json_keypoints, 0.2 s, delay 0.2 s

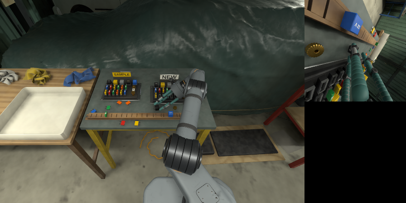R 626 126 37, -18 72 -67, -91 13 39, 44. Base. Head 0 49. Camera 18 169 764, 66 0 -75, 0 -100 0
{"arm": {"points": [647.2, 39.6, 116.8, 655.0, 122.3, 24.5, 596.6, 130.6, 49.2]}, "base": [0.0, 0.0, 0.000], "head": [0.001, 0.851]}

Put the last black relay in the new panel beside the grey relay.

{"arm": {"points": [645.8, 43.0, 112.9, 654.2, 125.8, 20.7, 595.6, 134.0, 44.9]}, "base": [0.0, 0.2, 0.000]}
